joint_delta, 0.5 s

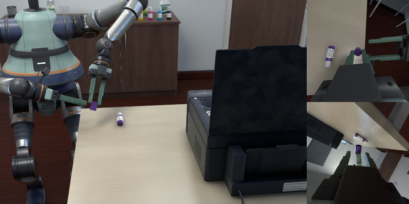R joints 67 14 -69 68 -61 46 -86, 527 127 103, 3 93 -36, -92 -12 -38, 46. L joints -48 135 35 117 71 -26 87, 518 178 98, 57 -30 -76, -2 -93 36, 24. Torso joints 205. Camera 1829 7 680, -87 27 -41, 29 96 0

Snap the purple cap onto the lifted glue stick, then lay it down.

R490433492435491484478489 L500500500500500500500476
